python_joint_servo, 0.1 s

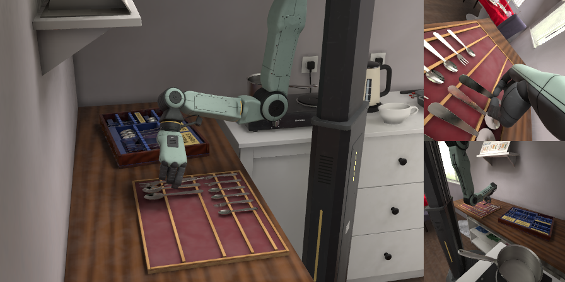R joints -49 1 104 32 -90 -82, 278 387 65, 17 8 -98, -66 75 -6, 0, tips 22 44 129, 25 67 130, 8 54 76, -14 51 68. Torso joints 820. Base. Camera -508 1581 813, 44 -81 -39, -88 -48 0
arm.servo_j([-0.851, 0.021, 1.813, 0.561, -1.575, -1.424])
arm.gripper.move(0.000)
arm.move_thumb(0.022, 0.044, 0.129)
arm.move_index(0.025, 0.067, 0.130)
arm.move_middle(0.008, 0.054, 0.076)
arm.move_ring(-0.014, 0.051, 0.068)
torso.move(0.820)
base.move(0.000, 0.000, 0.000)

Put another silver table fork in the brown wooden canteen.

arm.servo_j([-0.735, 0.028, 1.853, 0.596, -1.672, -1.481])
arm.move_thumb(0.023, 0.048, 0.126)
arm.move_index(0.025, 0.064, 0.129)
arm.move_middle(0.008, 0.054, 0.077)
